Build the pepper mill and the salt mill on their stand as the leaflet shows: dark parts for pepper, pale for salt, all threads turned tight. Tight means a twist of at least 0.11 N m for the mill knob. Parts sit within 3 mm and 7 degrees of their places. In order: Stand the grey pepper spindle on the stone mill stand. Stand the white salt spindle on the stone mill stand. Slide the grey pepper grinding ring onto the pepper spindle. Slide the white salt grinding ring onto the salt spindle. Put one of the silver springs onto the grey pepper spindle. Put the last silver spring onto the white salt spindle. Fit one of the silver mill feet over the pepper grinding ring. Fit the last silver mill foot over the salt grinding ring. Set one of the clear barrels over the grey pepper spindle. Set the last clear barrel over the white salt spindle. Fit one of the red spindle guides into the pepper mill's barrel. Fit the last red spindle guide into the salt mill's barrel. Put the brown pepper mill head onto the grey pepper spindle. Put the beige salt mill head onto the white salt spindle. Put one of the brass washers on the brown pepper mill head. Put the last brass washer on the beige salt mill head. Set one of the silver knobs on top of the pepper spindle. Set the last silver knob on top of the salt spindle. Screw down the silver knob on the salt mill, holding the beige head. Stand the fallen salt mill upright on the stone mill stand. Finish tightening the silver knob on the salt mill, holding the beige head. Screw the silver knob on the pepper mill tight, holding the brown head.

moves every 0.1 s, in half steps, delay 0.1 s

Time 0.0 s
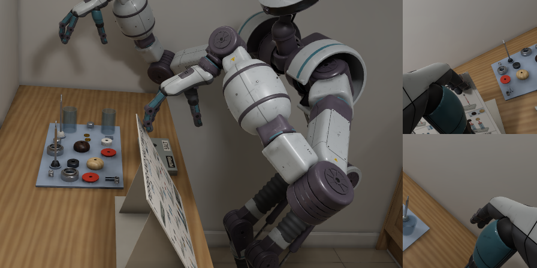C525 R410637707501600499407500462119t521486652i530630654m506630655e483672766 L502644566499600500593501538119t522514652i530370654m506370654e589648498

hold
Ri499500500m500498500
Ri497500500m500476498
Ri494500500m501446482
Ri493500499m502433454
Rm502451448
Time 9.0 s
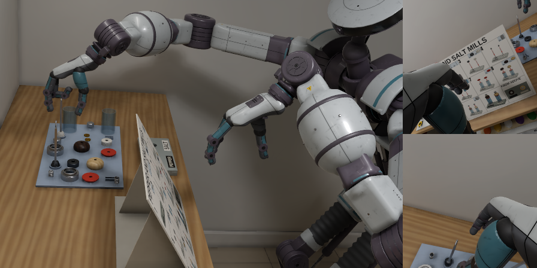C525 R419660599499597476400500503037t522519653i522598655m508555593e512615708 L544644530499600500595501532119t522514652i530370654m506370654e626648457

R491508487t500510500i501489500
R491508487t500509500i501489500
R490508488t500510500i501489500
R493510487t500509500i501494500
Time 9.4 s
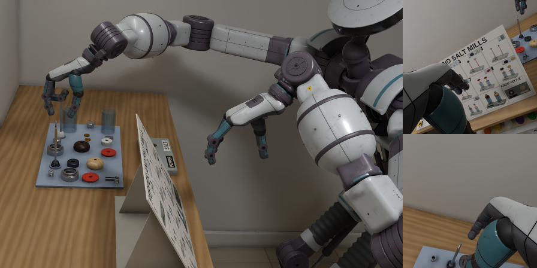C525 R418662596499597476400500503019t522530654i523585655m508555593e511616705 L544644530499600500595501532119t522514652i530370654m506370654e626648457

R493510487t500504500i501496500
R494512490t500500499i500498500
R494514490t500505498i501492498m500500498e496500489
R494522490t500501500i500499500m500499500e496502489
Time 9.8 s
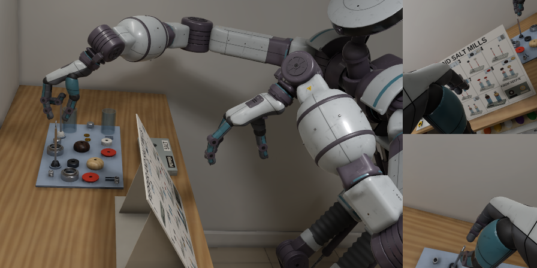C525 R416664594500597476400500503010t522536653i524579655m508555593e510617702 L544644530499600500595501532119t522514652i530370654m506370654e626648457

R494528490t500504499i500496499m500500499
R496534496t501508498i501493498m500500497
R498536499t500499501i500502501m500500501
R499534502i499505501
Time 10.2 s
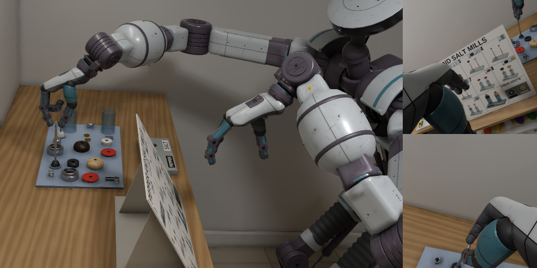C525 R415670592500597476400500502000t522543651i524571653m508554591e510619700 L544644530499600500595501532119t522514652i530370654m506370654e626648457

R500530500m500500502
R500520500
hold
hold
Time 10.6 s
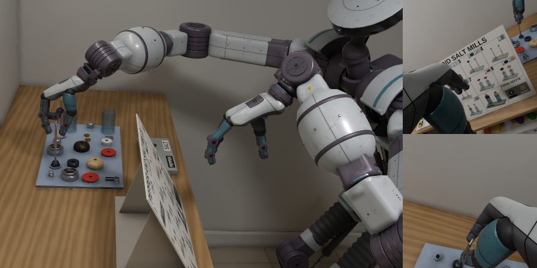C525 R415675593499597476400500503008t522538654i523578655m508554593e510622700 L544644530499600500595501532119t522514652i530370654m506370654e626648457

hold
Rt500506499i500497500
Rt500507499i501496500
hold
Rt500504500i501496500
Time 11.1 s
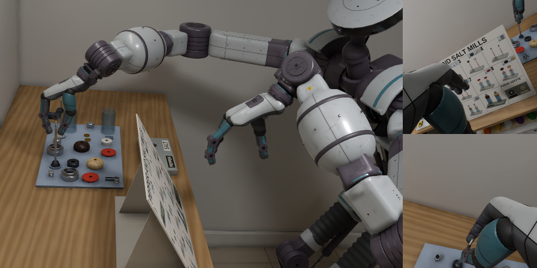C525 R415675593499597476400500503001t522543653i524575655m508554593e510622700 L544644530499600500595501532119t522514652i530370654m506370654e626648457

Ri500496500
Rt500503500i500496500
Rt499504500i500496500
Ri500496500
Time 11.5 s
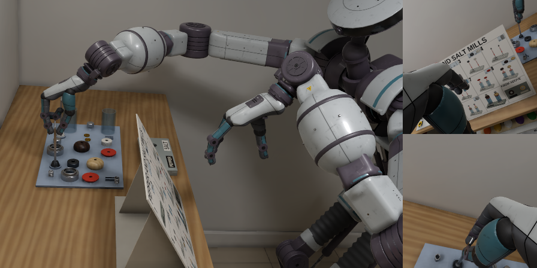C525 R415675593499597476400500503000t522546653i524571655m508554593e510622700 L544644530499600500595501532119t522514652i530370654m506370654e626648457

Rt500502499i500497499
Rt501508497i501491497m500500497
Rt502515494i503486494m500499496
Rt502516494i503485494
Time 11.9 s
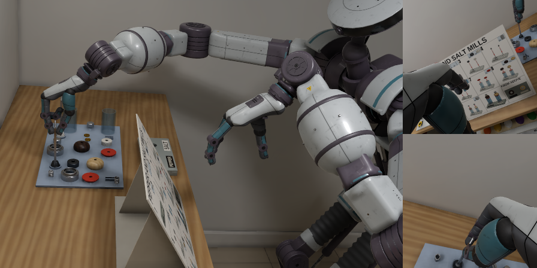C525 R415675593499597476400500503000t521547653i524569655m509554591e510622700 L544644530499600500595501532119t522514652i530370654m506370654e626648457

R500492500t502516495i503484494m500500496
R502478501m500500496
R512458504m500500496e502476510
R532442512m500500496e508468529
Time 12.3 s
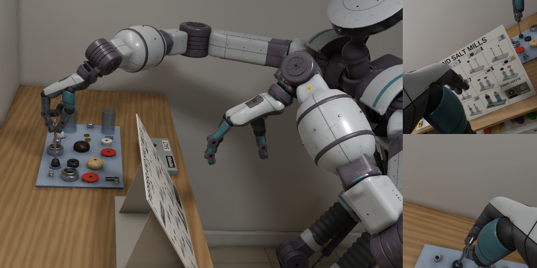C525 R415672593499597476400500503000t521549653i525569655m509554586e510621701 L543644530499600500595501532119t522514652i530370654m506370654e626648457

R558442523500498500500e518470554
R583456535500490500500m500500496e526482573
R599480543501482498500e533494586
R605496546501476498500t503515495m500501497e540502594
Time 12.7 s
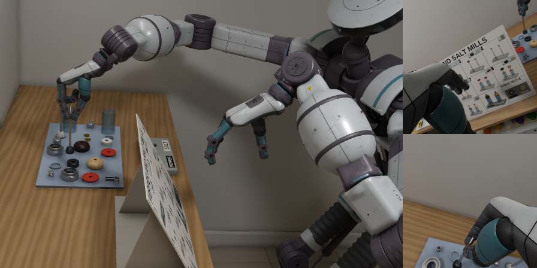C525 R428662597499597476400499499000t521549653i525569655m509554582e513616710 L544644530499600500595501532119t522514652i530370654m506370654e626648457

R605508546499472497500e544506591
R605512544499468497500e547508589
R605514544499466497500t503515494m500501499e550508583
R608516543501466498500e552508580
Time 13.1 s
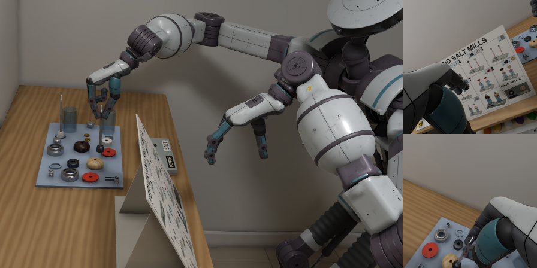C525 R446663605503597476402499482000t521549653i525569655m509555580e521617728 L543644530499600500595501532119t522514652i530370654m506370654e626648457

R606514542499466497500e556506580
R608518543500468496500e558508576
R602516542500472496500e557504569
R595514539501476498500
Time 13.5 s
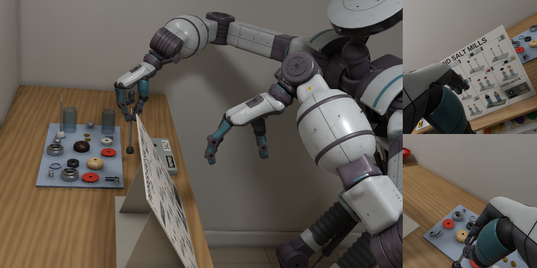C525 R470666615509597478409499459000t522549652i525569655m509556579e532618744 L543644530499600500595501532119t522514652i530370654m506370654e626648457

R578512532501480498500
R560510523499486497500
R539508515500490496500
hold
